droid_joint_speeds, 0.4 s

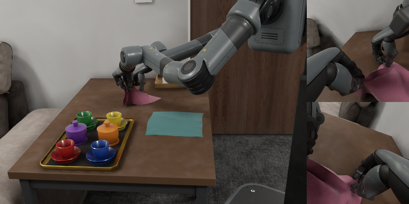R joints 55 1 -66 50 27 -50 67, 645 144 17, -9 19 -98, 99 12 -7, 6, tips 17 34 123, 25 59 124, 6 55 123, -13 40 67. L joints 14 49 -24 102 49 -50 22, 605 251 81, 2 -26 -97, -98 19 -8, 0, tips 15 -39 123, 24 -52 125, 6 -56 122, -14 -43 56. Torso joints 659. Base. Camera -337 1291 584, 57 -73 -38, -80 -60 -4

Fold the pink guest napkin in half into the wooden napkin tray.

[0.07, -0.06, 0.02, -0.20, 0.10, 0.09, -0.11, 0.87, 0.000, 0.000, 0.000, 0.000, 0.000, 0.000, 0.000, 0.012, 0.004, 0.000, 0.000, 0.000, 0.00, 0.00, 0.00, 0.00, 0.00, 0.00, 0.00, 1.00, 0.000, 0.000, 0.000, 0.000, 0.000, 0.000, 0.000, 0.000, 0.000, 0.000, 0.000, 0.000, 0.000, 0.000, 0.000, 0.000]
